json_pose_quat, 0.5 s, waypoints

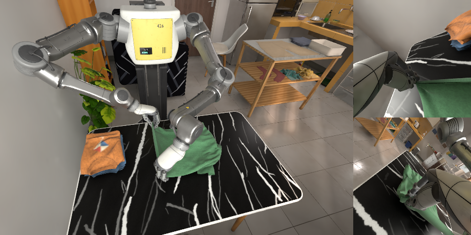R 459 -61 830, 17 16 -97, 0 99 16, 0, tips 17 43 135, 27 54 136, 7 52 136, -11 52 132. L 749 -62 831, 6 -10 -99, -53 84 -11, 0, tips 20 -55 130, 28 -57 137, 6 -45 132, -11 -51 132. Base. Camera 1094 -112 1461, -71 20 -67, 23 97 4
{"right": {"position": [0.459, -0.061, 0.830], "rotation": [0.087, 0.008, 0.993, 0.080], "gripper": 0.000, "thumb": [0.017, 0.043, 0.135], "index": [0.027, 0.054, 0.136], "middle": [0.007, 0.052, 0.136], "ring": [-0.011, 0.052, 0.132]}, "left": {"position": [0.749, -0.062, 0.831], "rotation": [0.013, -0.280, 0.959, -0.054], "gripper": 0.000, "thumb": [0.020, -0.055, 0.130], "index": [0.028, -0.057, 0.137], "middle": [0.006, -0.045, 0.132], "ring": [-0.011, -0.051, 0.132]}, "base": [0.000, 0.000, 0.000]}

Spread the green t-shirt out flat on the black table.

{"right": {"position": [0.459, -0.107, 0.788], "rotation": [0.086, 0.011, 0.994, 0.072], "thumb": [0.024, 0.089, 0.107], "index": [0.017, 0.027, 0.121], "middle": [0.005, 0.038, 0.127], "ring": [-0.011, 0.051, 0.132]}, "left": {"position": [0.750, -0.108, 0.789], "rotation": [0.016, -0.307, 0.950, -0.046], "thumb": [0.023, -0.087, 0.110], "index": [0.017, -0.027, 0.120], "middle": [0.005, -0.038, 0.128], "ring": [-0.011, -0.052, 0.132]}}
